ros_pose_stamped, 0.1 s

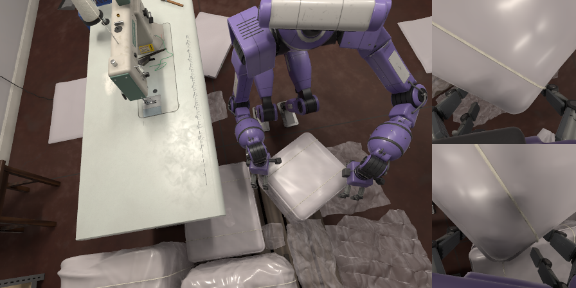R 516 -212 444, 17 10 -98, 93 -35 12, 128. L 623 150 456, 1 -5 -100, -95 32 -2, 128. Camera 805 -322 1642, -38 -7 -92, 15 98 -14
right_pose: {position: {x: 0.5163, y: -0.2122, z: 0.4445}, orientation: {x: 0.817, y: 0.569, z: 0.096, w: 0.008}}
right_gripper: {position: 0.1280}
left_pose: {position: {x: 0.6225, y: 0.1500, z: 0.4558}, orientation: {x: 0.581, y: -0.814, z: 0.023, w: 0.012}}
left_gripper: {position: 0.1280}

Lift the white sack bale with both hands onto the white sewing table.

right_pose: {position: {x: 0.5244, y: -0.1933, z: 0.4752}, orientation: {x: 0.820, y: 0.558, z: 0.126, w: -0.001}}
left_pose: {position: {x: 0.6165, y: 0.1276, z: 0.4849}, orientation: {x: 0.566, y: -0.823, z: 0.039, w: 0.034}}
